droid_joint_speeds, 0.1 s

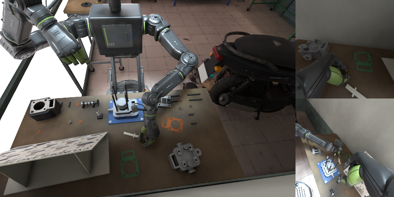R joints 101 38 -49 98 98 -96 36, 429 -104 1140, -13 20 -97, 82 57 1, 11, tips 15 28 124, 16 64 126, 6 43 74, -10 40 66, -21 39 59. L joints 79 31 -89 83 38 -54 112, 666 90 818, 30 -49 -82, -86 -51 -1, 1, tips 15 -35 124, 16 -57 125, 7 -44 67, -9 -40 59, -21 -40 54. Torso joints 298. Base. Camera 856 76 1498, -55 9 -83, 11 99 3

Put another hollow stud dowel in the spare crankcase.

[0.00, 0.00, 0.00, 0.00, 0.00, 0.00, 0.00, 0.89, 0.000, 0.000, 0.000, 0.000, 0.000, 0.000, 0.000, 0.000, 0.000, 0.000, 0.000, 0.000, 0.000, 0.000, 0.000, 0.00, 0.00, 0.00, 0.00, 0.00, 0.00, 0.00, 0.99, 0.000, 0.000, 0.000, 0.000, 0.000, 0.000, 0.000, 0.000, 0.000, 0.000, 0.000, 0.000, 0.000, 0.000, 0.000, 0.000, 0.000, 0.000, 0.00]
